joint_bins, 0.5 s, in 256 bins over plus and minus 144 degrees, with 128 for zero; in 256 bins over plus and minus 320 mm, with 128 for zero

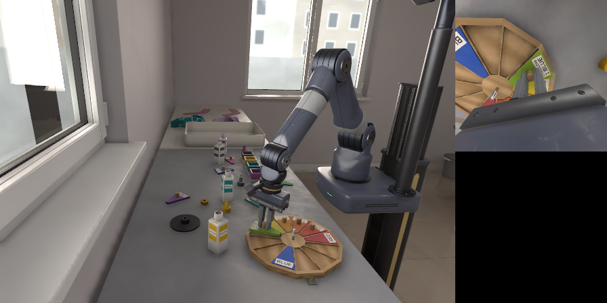R joints -35 49 83 -5 46 -9, 472 271 44, 6 -3 -100, 73 -68 7, 14. Torso joints 501. Base. Camera 678 1009 531, -11 -94 -32, -99 10 3

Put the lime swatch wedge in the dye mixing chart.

128 129 128 129 127 127 0 128 128 128 128
